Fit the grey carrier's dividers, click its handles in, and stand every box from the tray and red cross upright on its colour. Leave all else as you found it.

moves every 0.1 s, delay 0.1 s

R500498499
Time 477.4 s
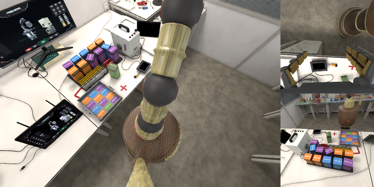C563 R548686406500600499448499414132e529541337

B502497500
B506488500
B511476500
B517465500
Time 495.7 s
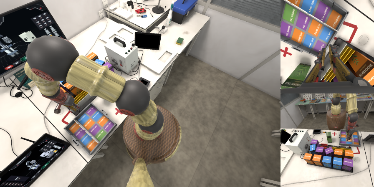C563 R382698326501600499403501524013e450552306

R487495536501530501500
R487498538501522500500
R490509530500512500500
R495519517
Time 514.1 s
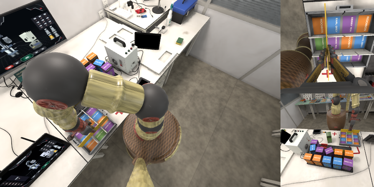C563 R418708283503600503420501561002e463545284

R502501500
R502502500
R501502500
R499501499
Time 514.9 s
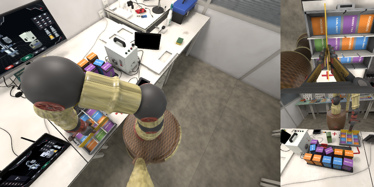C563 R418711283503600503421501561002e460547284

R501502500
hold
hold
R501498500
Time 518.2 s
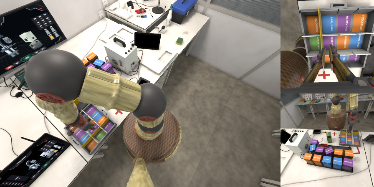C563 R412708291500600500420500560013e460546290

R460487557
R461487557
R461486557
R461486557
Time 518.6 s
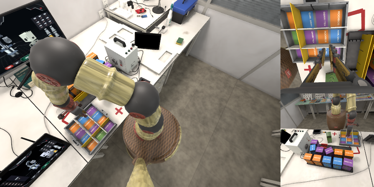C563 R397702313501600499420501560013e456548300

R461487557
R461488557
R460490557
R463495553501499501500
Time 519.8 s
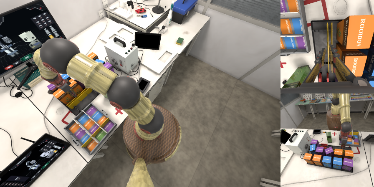C563 R368703351500600500420500560013e441565319

hold
hold
hold
R507510509
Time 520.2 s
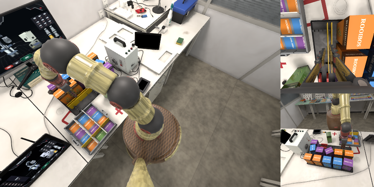C563 R368703351500600500420500560013e441564319

R512521518500501500500
R513530519
R509529514
R507528507
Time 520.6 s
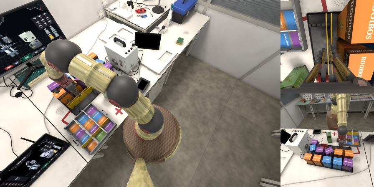C563 R372712357501600500420501560013e440569323

R504523504
R503513502
hold
hold
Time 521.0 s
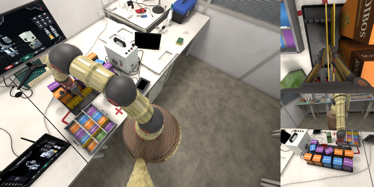C563 R373721358501600500420500560013e437575326

hold
R501499501500500500487
hold
hold
hold
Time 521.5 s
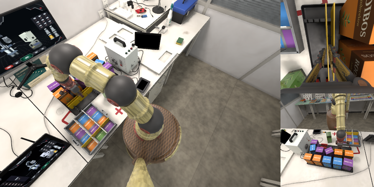C563 R373721359501600500420500560012e437575326

hold
hold
hold
hold
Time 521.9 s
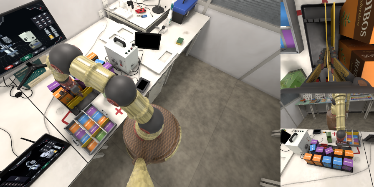C563 R373721358501600500420501560003e437575326

hold
hold
hold
hold
R501483500
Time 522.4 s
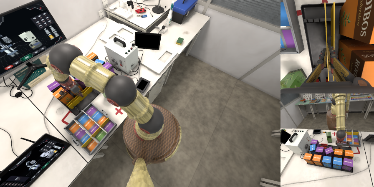C563 R373721358501600500420501560002e437575326

R503468497
R511456481
R520457462
R526464447
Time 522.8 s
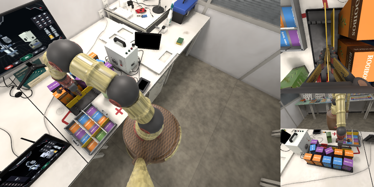C563 R376709353500600500420500560002e445562319

R529474440500500499500
R531484437500500498500
R532489436500500498500
R532491436
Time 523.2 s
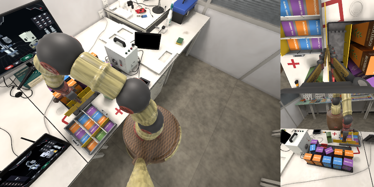C563 R385700333500600502420499560002e452552309

R533492435500500498500
R532494436
R531498439
R523507455
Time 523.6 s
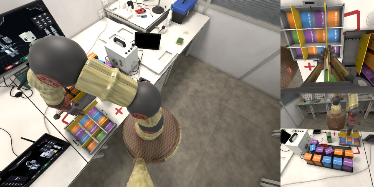C563 R398697307502600504420499560002e460545295

R514514473
R506512489
R502505497
R502499500
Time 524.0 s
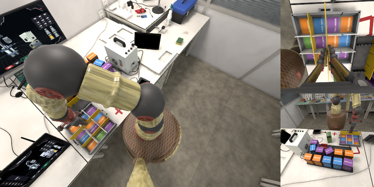C563 R404701295502600503420500560002e461545290

hold
hold
hold
R501498500
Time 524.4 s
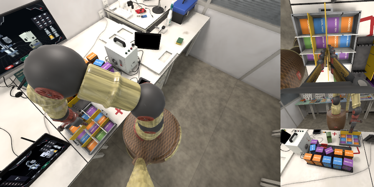C563 R404701294502600502420500560002e461545289

hold
hold
R501502500
R501506500
R501508500
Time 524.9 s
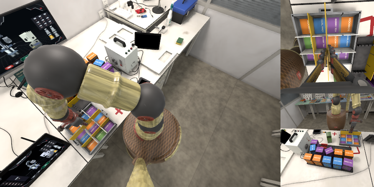C563 R404702294502600502420500560002e460546289

R501508501
R501507501
R501507500
R501506500
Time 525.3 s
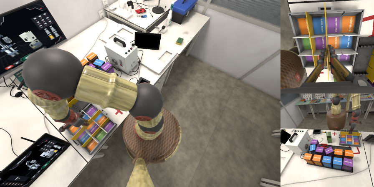C563 R404706294503600502420501560002e458548290

R501506500
R501504500
R501502500
R502501500
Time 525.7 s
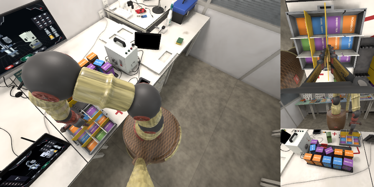C563 R404709294503600502420501560002e456549290

R502502500
R501502500
R501501499
R501501499
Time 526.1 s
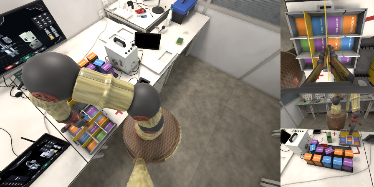C563 R404710294502600502420500560002e455550290

R501502499
R501503500
R501504500
hold
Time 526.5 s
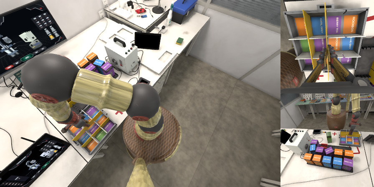C563 R404712294502600503420500560002e454551289

hold
hold
hold
hold
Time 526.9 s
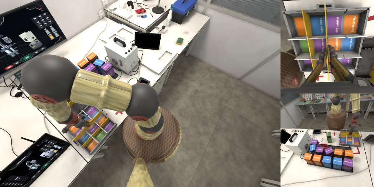C563 R404712294503600503420500560002e454552289

R502504501
R502509501499500501500
R502512501
R502511501498500501500
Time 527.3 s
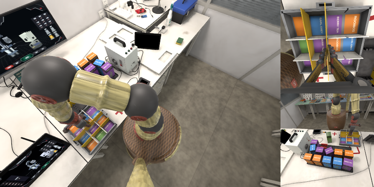C563 R404715294502600502420500561002e452553290

R502511501
R502510502499500501500
R502506501
hold
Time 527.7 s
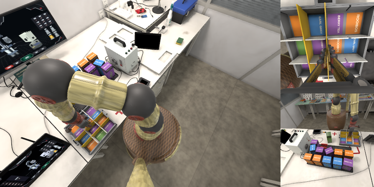C563 R405720295501600500420501561002e449556291

hold
hold
R501499500499500500510
R501499500499500500507
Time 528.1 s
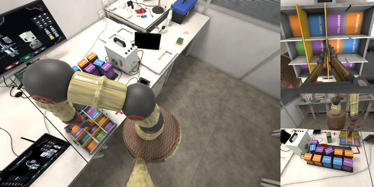C563 R405720295501600501420500560002e449556291

hold
hold
hold
hold
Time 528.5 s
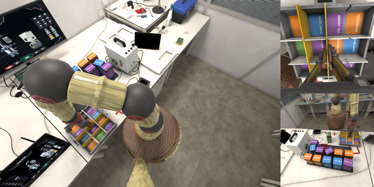C563 R405721294501600500420501560013e449557291

hold
hold
hold
R501485500
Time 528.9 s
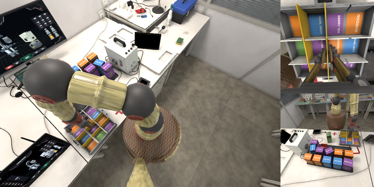C563 R405721294501600500420501560013e449557291

R500471503
R492459514
R484458527
R474462539
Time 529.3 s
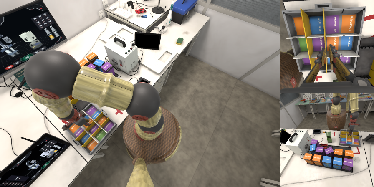C563 R402709298500600500420500560013e455551292

R470470546
R468477551
R467480552501500500500
R467482552
